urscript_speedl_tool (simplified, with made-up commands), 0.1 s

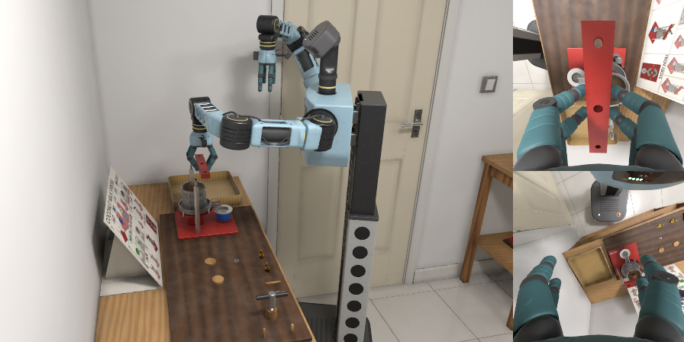R 44 441 1838, 0 100 0, -13 0 -99, 112, tips 19 -66 131, 19 66 131, -19 66 131, -19 -66 131. L -192 693 1631, 0 100 0, -98 0 -22, 25, tips 19 20 130, 19 -21 131, -19 -21 131, -19 21 131. Base. Camera 967, 0 40 92, 100 -1 0

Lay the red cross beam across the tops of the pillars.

right: speedl(in_tool([0.000, 0.000, 0.000, 0.00, 0.00, 0.00]), a=5)
right: rq_move(0)
right: set_thumb([0.000, 0.000, 0.000])
right: set_index([0.000, 0.000, 0.000])
right: set_middle([0.000, 0.000, 0.000])
right: set_ring([0.000, 0.000, 0.000])
left: speedl(in_tool([-0.013, 0.017, 0.005, 0.00, 0.00, 0.00]), a=5)
left: rq_move(232)
left: set_thumb([0.000, 0.000, 0.000])
left: set_index([0.000, 0.000, 0.000])
left: set_middle([0.000, 0.000, 0.000])
left: set_ring([0.000, 0.000, 0.000])
set_base([0.000, 0.000, 0.00])
